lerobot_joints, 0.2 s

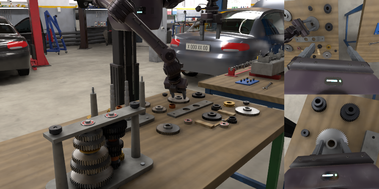R joints 78 14 -129 80 -24 21 -138, 383 41 28, -28 49 -82, 87 50 0, 53. L joints 130 46 -124 118 -74 21 157, 427 208 328, 0 0 -100, 0 100 0, 110. Torso joints 820. Base. Camera 1383 -868 439, -79 54 -29, 56 83 -1
{"right_j1.pos": 77.8, "right_j2.pos": 14.2, "right_j3.pos": -129.2, "right_j4.pos": 80.4, "right_j5.pos": -24.1, "right_j6.pos": 21.4, "right_j7.pos": -138.2, "right_grip.pos": 49, "left_j1.pos": 129.7, "left_j2.pos": 46.5, "left_j3.pos": -123.9, "left_j4.pos": 118.4, "left_j5.pos": -74.5, "left_j6.pos": 21.4, "left_j7.pos": 156.9, "left_grip.pos": 100, "t1.pos": 820.4, "forward.pos": 0.0, "left.pos": 0.0, "turn_left.pos": 0.0}

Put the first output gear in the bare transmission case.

{"right_j1.pos": 77.6, "right_j2.pos": 14.1, "right_j3.pos": -129.3, "right_j4.pos": 80.1, "right_j5.pos": -24.1, "right_j6.pos": 21.5, "right_j7.pos": -138.3, "right_grip.pos": 12, "left_j1.pos": 129.7, "left_j2.pos": 46.4, "left_j3.pos": -123.9, "left_j4.pos": 118.3, "left_j5.pos": -74.4, "left_j6.pos": 21.4, "left_j7.pos": 156.9, "left_grip.pos": 100, "t1.pos": 820.2, "forward.pos": 0.0, "left.pos": 0.0, "turn_left.pos": 0.0}
